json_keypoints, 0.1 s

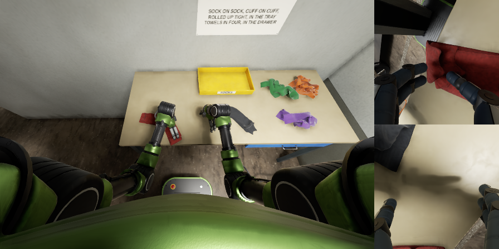R 524 -131 877, 0 0 -100, -86 -51 0, 126, tips 0 -75 145, 12 74 147, -12 74 147. L 431 80 858, -47 -22 -85, 77 36 -52, 30, tips 0 24 146, 12 -23 146, -12 -23 146. Base. Head 0 63. Camera 98 0 1674, 45 0 -89, 0 -100 0
{"right": {"points": [523.9, -131.1, 997.0, 586.7, -93.3, 877.1, 461.3, -168.4, 876.9], "thumb": [0.0, -74.9, 145.4], "index": [11.5, 74.3, 146.6], "middle": [-11.5, 74.1, 146.5]}, "left": {"points": [488.0, 106.2, 960.2, 450.7, 89.0, 844.7, 411.8, 70.9, 870.9], "thumb": [0.0, 24.2, 145.6], "index": [11.5, -23.0, 146.3], "middle": [-11.5, -23.2, 146.4]}, "base": [0.0, 0.0, 0.000], "head": [0.000, 1.100]}

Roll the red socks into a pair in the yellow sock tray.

{"right": {"points": [523.3, -131.2, 997.3, 586.1, -93.4, 877.4, 460.8, -168.5, 877.2], "thumb": [0.0, -75.1, 145.7], "index": [11.5, 74.2, 146.6], "middle": [-11.5, 74.2, 146.4]}, "left": {"points": [471.4, 98.4, 964.3, 445.9, 86.9, 844.9, 404.6, 67.6, 866.2], "thumb": [0.0, 24.4, 145.4], "index": [11.5, -23.2, 146.3], "middle": [-11.5, -22.8, 146.4]}, "base": [-0.2, 0.1, 0.000], "head": [0.001, 1.099]}
